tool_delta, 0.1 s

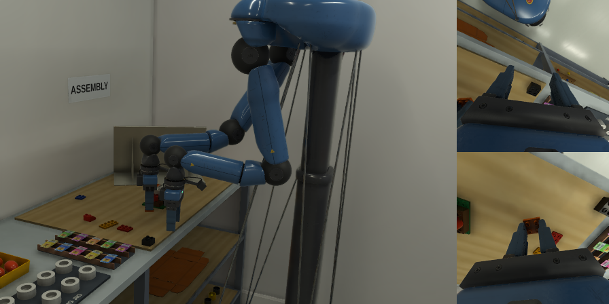R -252 609 1546, -1 100 0, 20 0 -98, 25. L -146 604 1393, 0 100 0, -7 0 -100, 69. Base. Camera 690, 1 25 97, 100 -6 0

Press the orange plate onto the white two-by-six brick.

R512454483500500512475 L500500500 B500500500
